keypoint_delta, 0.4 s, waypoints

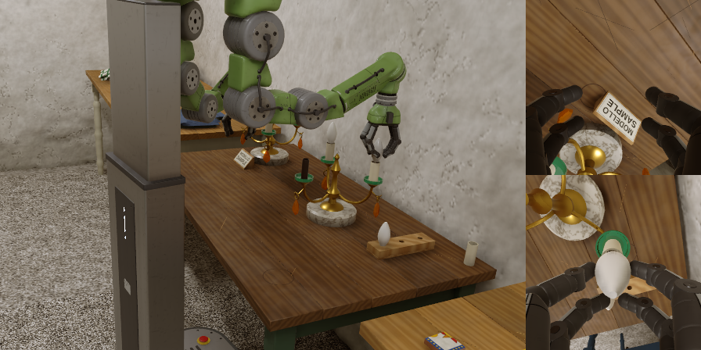R 377 467 1522, 0 100 0, 99 0 13, 29, tips 18 -23 146, 18 23 147, -18 12 143, -18 -11 144. L -63 562 1984, 0 100 0, -93 0 37, 63, tips 19 40 147, 18 -39 146, -18 -40 147, -18 40 146. Base. Camera 722, 2 34 94, 100 -5 0

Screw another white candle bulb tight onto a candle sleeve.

R504500502507500489492500510t500499500i500500500m500500500r500500500 L500500500495500502503500498t500499500i500500500m500500500r500500500 B500500500
